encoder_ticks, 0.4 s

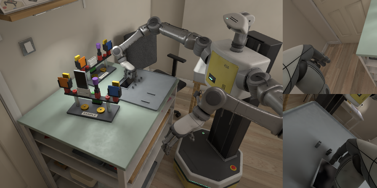R joints 81 82 -116 73 -31 81 35, 517 -469 19, 6 7 -100, -60 80 2, 47, tips 11 5 133, 16 88 135, 7 47 74, -11 44 66. L joints 66 86 -48 126 72 -76 60, 604 339 233, 0 0 -100, -100 0 0, 104, tips 9 10 133, 25 -112 135, 6 -113 135, -11 -113 131. Torso joints 625. Base. Camera 936 763 872, -30 -73 -61, -93 38 0
2975,2979,724,2880,1693,2973,2448,47,11,5,133,16,88,135,7,47,74,-11,44,66,2796,3026,1499,3486,2872,1181,2728,104,9,10,133,25,-112,135,6,-113,135,-11,-113,131,625,0,0,2048

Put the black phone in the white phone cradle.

3016,2944,703,2852,1657,3031,2528,31,12,14,134,16,83,135,7,47,71,-11,45,63,2796,3027,1499,3487,2873,1181,2728,104,9,10,133,25,-112,135,6,-113,135,-11,-113,131,625,0,0,2048
